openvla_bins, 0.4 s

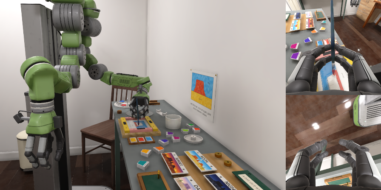R -280 190 634, -1 98 20, 16 -20 97, 30, tips 18 -23 147, 18 22 146, -18 23 147, -18 -23 147. L -26 97 1101, -14 66 -74, -99 -4 15, 3, tips 19 8 146, 18 -11 146, -18 -10 146, -18 10 146. Base. Camera 413, 1 -98 -20

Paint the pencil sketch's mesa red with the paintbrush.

128 128 128 128 128 128 59 128 128 128 128 128 128 128 128 128 128 128 128 139 126 137 128 128 128 0 128 128 128 128 128 128 128 128 128 128 128 128 128 128 128
